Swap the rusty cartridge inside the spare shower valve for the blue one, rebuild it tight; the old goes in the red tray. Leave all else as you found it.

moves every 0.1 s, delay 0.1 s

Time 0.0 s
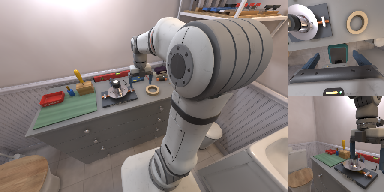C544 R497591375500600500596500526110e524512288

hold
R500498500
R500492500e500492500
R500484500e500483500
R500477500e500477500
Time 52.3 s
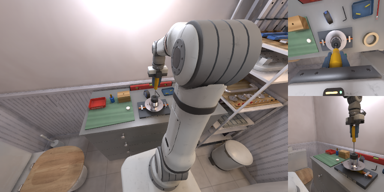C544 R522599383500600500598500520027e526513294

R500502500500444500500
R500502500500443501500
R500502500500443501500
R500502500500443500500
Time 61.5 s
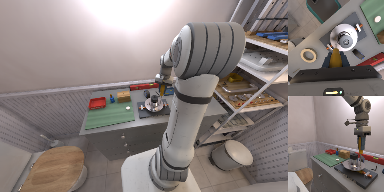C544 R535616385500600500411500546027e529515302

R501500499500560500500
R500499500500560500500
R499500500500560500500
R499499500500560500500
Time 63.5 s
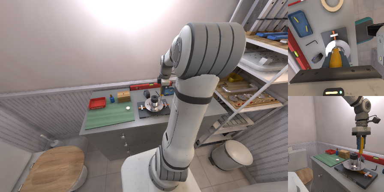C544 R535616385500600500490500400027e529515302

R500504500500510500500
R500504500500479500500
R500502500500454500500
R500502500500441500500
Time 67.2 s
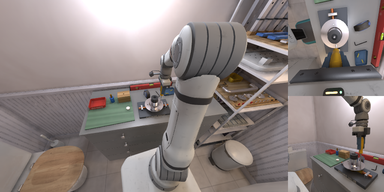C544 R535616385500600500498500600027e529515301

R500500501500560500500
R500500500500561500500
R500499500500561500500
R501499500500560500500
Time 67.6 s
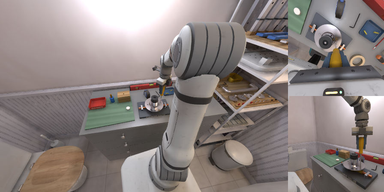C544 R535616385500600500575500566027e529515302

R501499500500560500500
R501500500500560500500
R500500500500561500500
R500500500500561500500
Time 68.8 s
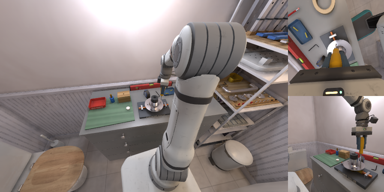C544 R536616385500600500474500403027e529515301

R500503500500479500500
R500503501500454500500
R500503501500441500500
R500502501500438500500
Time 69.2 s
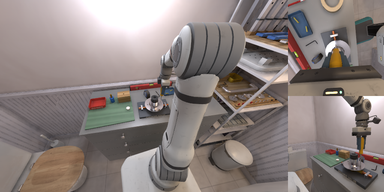C544 R536616385500600500511500401027e529515302

R500502501500438500500
R500502500501439500500
R499502500501439500500
R499502501500438500500
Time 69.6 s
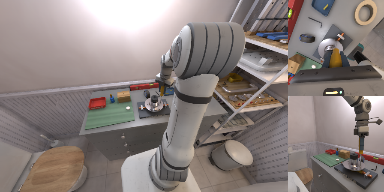C544 R536616385500600500583500444027e529515302

R499502501500438500500
R500502501500438500500
R500502500500438500500
R499503500500439500500
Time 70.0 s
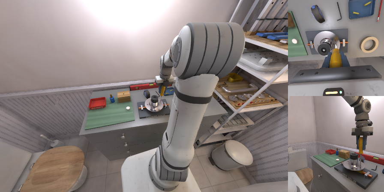C544 R535616385500600500596500528027e529515302

R499502500500439500500
R500502500500438500500
R500502500500438501500
R500503500500438501500
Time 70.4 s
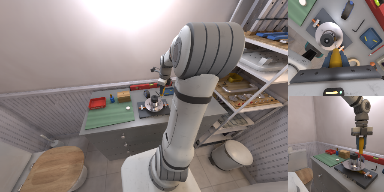C544 R535616385500600500541500591027e529515302

R500502500500438500500
R500502500500438500500
R500503500500439500500
R500503500500439500500
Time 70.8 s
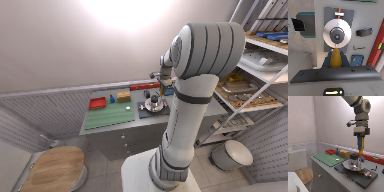C544 R535616385500600500457500590027e529515302

R500503500500438500500
R501502500500442500500
R501503500500462501500
hold
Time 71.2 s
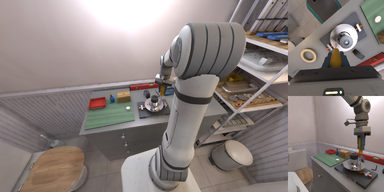C544 R535616385500600500405500530027e529515302

hold
hold
R500500500
R500498500500503500500
R499498500500523500500
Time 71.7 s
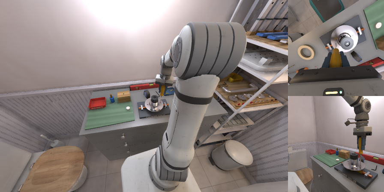C544 R535616384500600500403500525027e529515301

R499498500500545500500
R500499500500558500500
R500499500500560500500
R500499500500560500500
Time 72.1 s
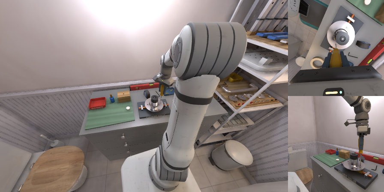C544 R535615384500600500438500579027e529515301

R499500501500560499500
R500500501500561499500
R500500500500561500500
R500499500500560500500
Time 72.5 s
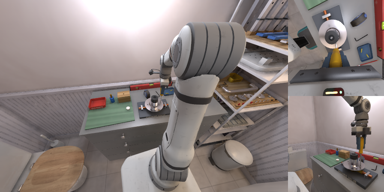C544 R535615385500600500520500598027e529515301

R500500500500560500500
R500500501500560500500
R501500500500561500500
R501500500500561500500
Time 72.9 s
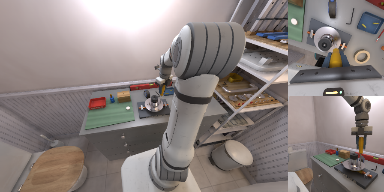C544 R535615385500600500588500548027e529515302

R501500500500560500500
R500499500500560500500
R500499500500560500500
R500500500501560500500
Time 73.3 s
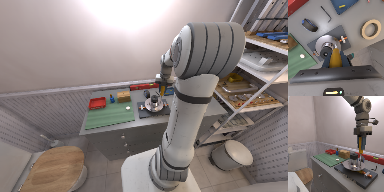C544 R535615385500600499593500464027e529515302

R501500500501561500500
R501500499500561500500
R500500499500560500500
R500500499500560500500
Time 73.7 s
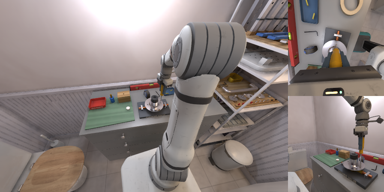C544 R536615385500600500533500405027e529515302

R500499499500556500500
R500502500500537500500
R500504500500511500500
R500503500500478500500
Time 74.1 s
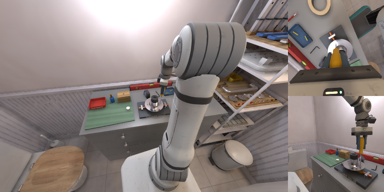C544 R536616385500600500469500405027e529515302

R500502500500453500500
R500502501500441500500
R500502501500439500500
R500502501500439500500
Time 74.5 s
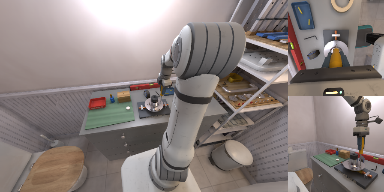C544 R536616385500600500532500405027e529515302

R500502501500439500500
R499502501500438500500
R499502500500438500500
R499502500501438500500
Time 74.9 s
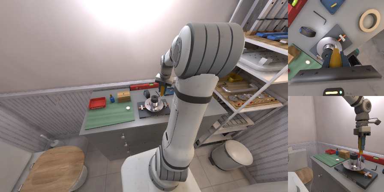C544 R535616385500600499593500463027e529515302

R500502500501438500500
R500502501500438500500
R500502501500439500500
R499502500500439500500
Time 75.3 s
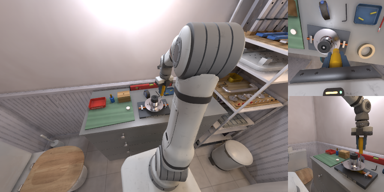C544 R535616385500600499588500548027e529515302

R499502500501438500500
R500502500500438500500
R500502500500438501500
R500502500500438501500
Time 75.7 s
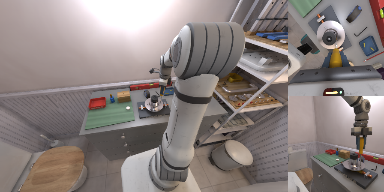C544 R535616385500600500520500598027e529515302

R500502500500439500500
R500502500500439500500
R500502500500438501500
R501502499500438501500
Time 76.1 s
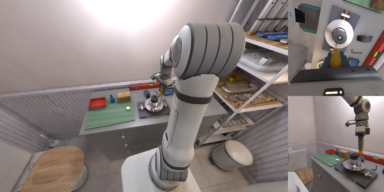C544 R535616385500600500439501579027e529515302

R500502499500442500500
R500502500500463500500
R500502500500484500500
hold
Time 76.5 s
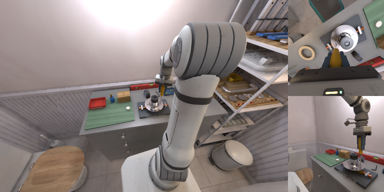C544 R535616385500600500403500526027e529515301

hold
R500500500
R500498500500504500500
R500498500500524500500
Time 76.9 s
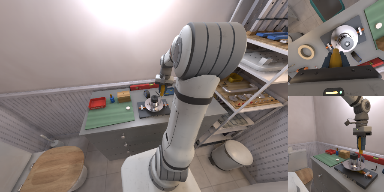C544 R535616384500600500403500525027e529515301

R500498500500546500500
R500499500500557500500
R500499501500560500500
R499500500500560500500
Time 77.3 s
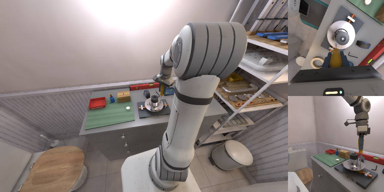C544 R535615384500600500438500578027e529515301

R499500500500560500500
R500500500500560500500
R500499501500561500500
R500500501500561500500
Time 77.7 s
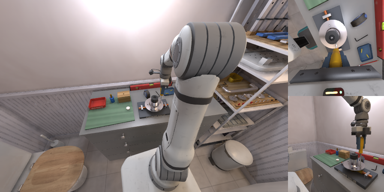C544 R535615385500600500519500598027e529515301

R500500501500560500500
R500500500500560500500
R501499500500561500500
R501499500500561500500
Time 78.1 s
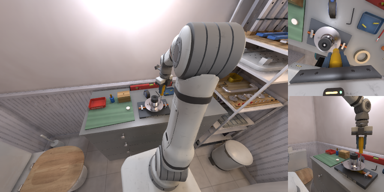C544 R535615385500600500588500548027e529515302

R501500500500560500500
R500500500500560500500
R500500500500560500500
R500499500500560499500
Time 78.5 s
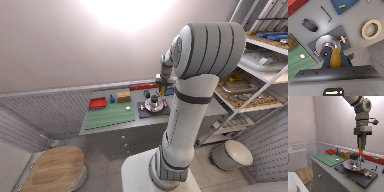C544 R535615385500600500593500464027e529515302

R501500500500561499500
R501500500501561500500
R501500499501560500500
R500499499501560500500
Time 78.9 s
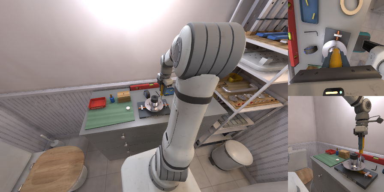C544 R536615385500600500533500405027e529515302

R500500499500556500500
R500502500500536500500
R500504500500511500500
R500504500500479500500
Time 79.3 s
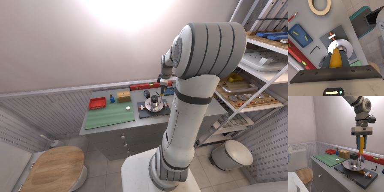C544 R536616385500600500470500405027e529515302

R500504501500454500500
R500502501500441500500
R500502501500439500500
R500502501500438500500
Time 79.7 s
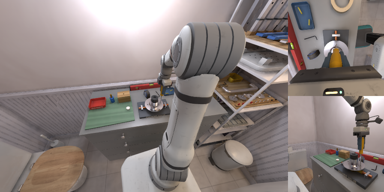C544 R536616385500600500532500405027e529515302

R499502501500438500500
R499502501500439500500
R499502500500439500500
R499502500500438500500
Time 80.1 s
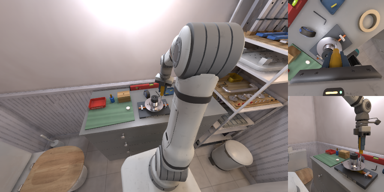C544 R535616385500600499593500463027e529515302

R499502500500438500500
R500502500500439500500
R500502500500439501500
R500502500500438501500
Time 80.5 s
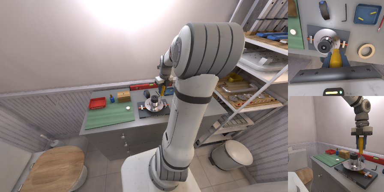C544 R535616385500600500588500547027e529515302

R500502500500438500500
R499502500500438500500
R500502499500439500500
R500502499500439501500
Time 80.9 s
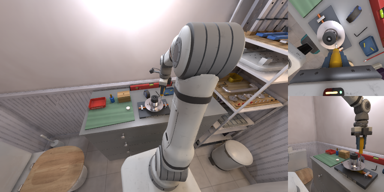C544 R535616385500600500520500598027e529515302

R500502499500438501500
R500502500500438500500
R500502500500439500500
R501502500500439500500
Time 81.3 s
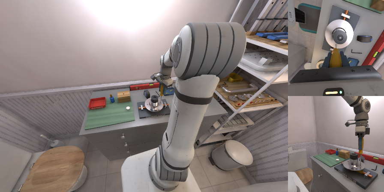C544 R535616385500600500438500579027e529515302

R501503500500442501500
R500503500500462500500
hold
R500503500500497500500
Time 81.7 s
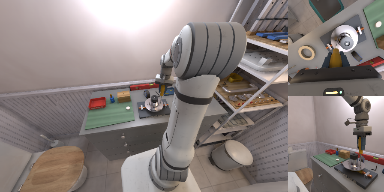C544 R535616385500600500403500526027e529515302

hold
hold
R500500500
R500498500500503500500
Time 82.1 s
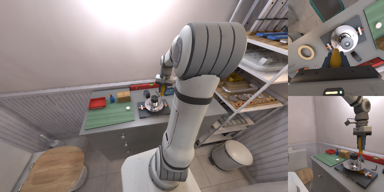C544 R535616384500600500403500525027e529515301

R500498500500521500500
R500498500500542500500
R499499500500553500500
R499499500500556500500
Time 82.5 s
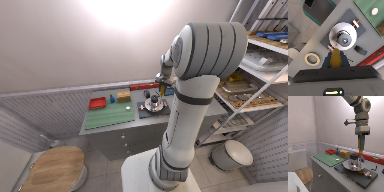C544 R535615384500600500420500561027e529515301

R499499500500556500500
R500500501500556500500
R500500501500555500500
R500500501500555500500
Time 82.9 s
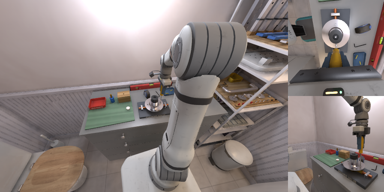C544 R535615385500600500488500599027e529515301

R500499500500556500500
R500500500500556500500
R500500500500556500500
R500500500500556500500
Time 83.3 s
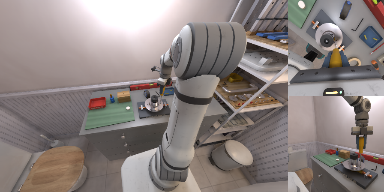C544 R535615385500600500563500577027e529515301

R500499500500556500500
R501499501500555500500
R501500501500555500500
R501501500500552500500
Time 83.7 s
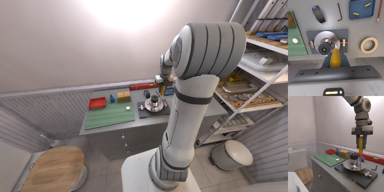C544 R535615385500600500600500509027e529515302

R500502500500534500500
R500504500500510500500
R500504500500480500500
R499504500500457500500
